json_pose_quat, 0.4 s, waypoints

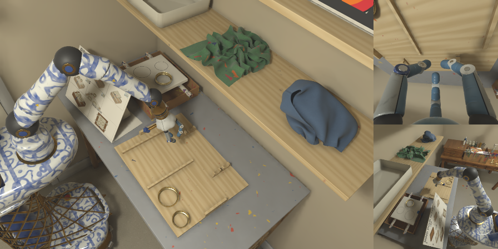R 564 -290 126, 26 -27 -93, 71 70 0, 24, tips 0 -20 147, 17 10 147, -18 10 146. Base. Camera 52 -883 1185, 44 45 -78, 77 -63 8
{"arm": {"position": [0.564, -0.290, 0.126], "rotation": [0.175, 0.381, 0.905, -0.073], "gripper": 0.024, "thumb": [0.000, -0.020, 0.147], "index": [0.017, 0.010, 0.147], "middle": [-0.018, 0.010, 0.146]}, "base": [0.000, 0.000, 0.000]}

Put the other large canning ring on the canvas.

{"arm": {"position": [0.471, -0.402, 0.099], "rotation": [0.165, 0.492, 0.849, -0.096], "index": [0.017, 0.010, 0.146]}}
